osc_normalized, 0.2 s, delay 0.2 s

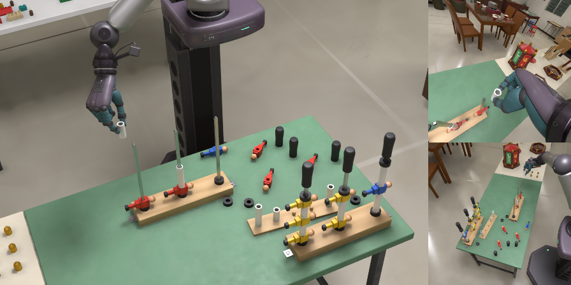R 488 -444 344, 26 22 -94, 64 -77 0, 5, tips 15 34 124, 15 62 125, 7 45 63, -10 42 56, -22 42 51. Base. Camera 1781 -709 1464, -68 28 -68, 41 91 -4

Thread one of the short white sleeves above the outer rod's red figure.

[0.039, 0.048, -0.029, 0.000, 0.000, 0.000, 1.00, 0.000, 0.000, 0.000, 0.000, 0.000, 0.000, 0.000, 0.000, 0.000, 0.000, 0.000, 0.000, 0.000, 0.000, 0.000, 0.000, 0.000, 0.000]
